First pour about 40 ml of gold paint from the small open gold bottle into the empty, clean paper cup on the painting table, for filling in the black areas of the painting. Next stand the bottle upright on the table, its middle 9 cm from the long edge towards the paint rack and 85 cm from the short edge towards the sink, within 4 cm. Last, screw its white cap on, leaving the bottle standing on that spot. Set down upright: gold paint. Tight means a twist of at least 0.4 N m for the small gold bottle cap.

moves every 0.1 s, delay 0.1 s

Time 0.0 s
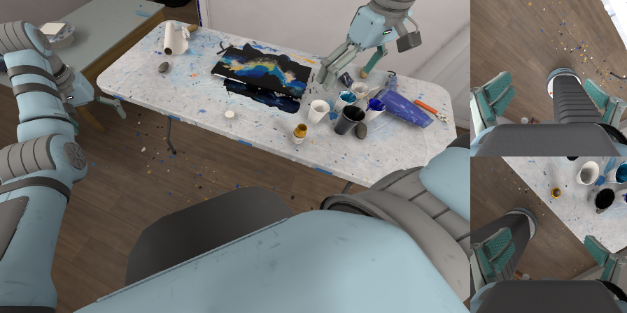C561 R569581346500600500593500538120e593506294 L403611334500600500593500538120e425572281

hold
R501501499
R505506499500500499500
R513514498500501497500
R520523497500502495500
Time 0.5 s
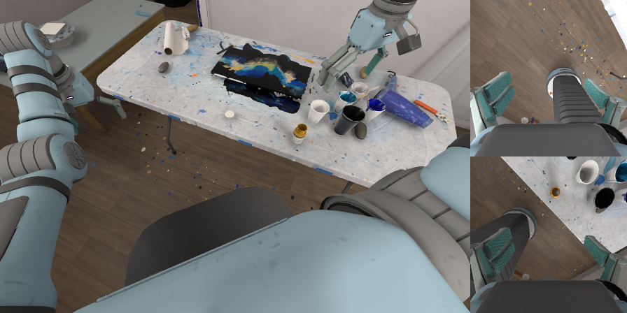C561 R571582346501600500593499538120e594507294 L403611334500600500593500538120e425572281

R525531496502502494500
R528539496504502492500
R526544499506502492500
R520547502510503493500
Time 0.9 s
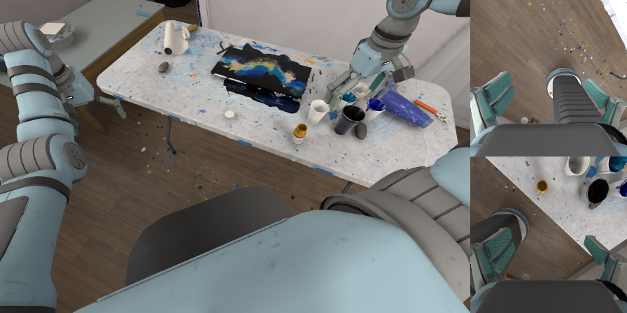C561 R581597345510599504593490534120e604519294 L403611334500600500593500538120e425572281

R511546506514503494500
R501544510518504496500
R491538514522506499500e513568487
R482529516525508503500e506573485
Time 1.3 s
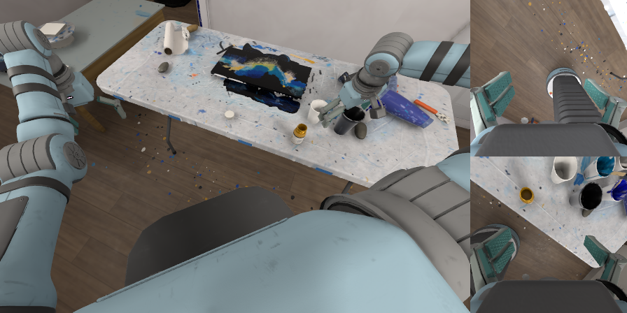C561 R585617348516596524594477525120e613543291 L403611334500600500593500538120e425572281

R476518518527510506500
R473508517528512509500
R474499515527512511500
R477493512524512511500
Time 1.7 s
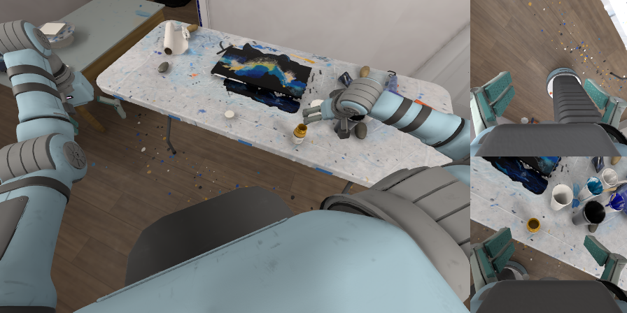C561 R576623355514582556598482502120e614573285 L403610334500600500593500538120e425571281

R481490509521511510500
R486490505517509509500
R492492503511506506500
R496496501506503503500
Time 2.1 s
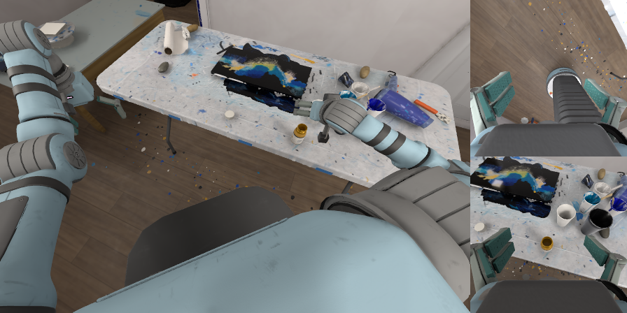C561 R569620358513567573599498484120e608589279 L403611334500600500593500538120e425571281

hold
R500500500
hold
hold
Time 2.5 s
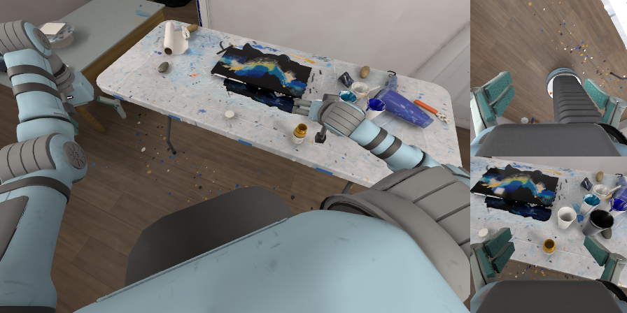C561 R568619359513564575598500482120e607592278 L403610334500600500593500538120e425571281

R500501500 L500501500
R500505500e499506500 L500505500e500506500
R500511500e500513500 L500512499e500513500
R499518500e500519500 L500518499e500519500
R499523500e499524499 L500523500e500522500
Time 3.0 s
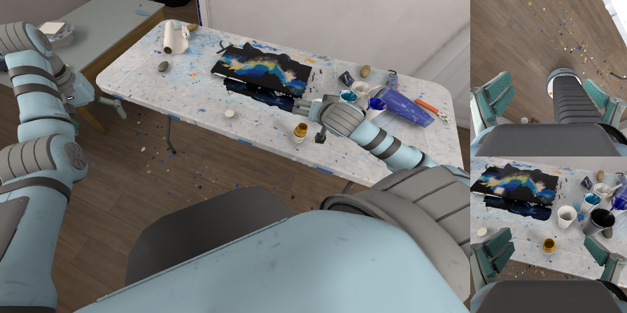C561 R568620359514564575598500482120e607592278 L403611334500600500593500538120e425572281

R500526500e498526498 L500526500e500524500
R500524500e499524498 L500524500e500523500
R500522499e500522499 L500521500e500521500
R500520499e500520500 L500520500e500520500
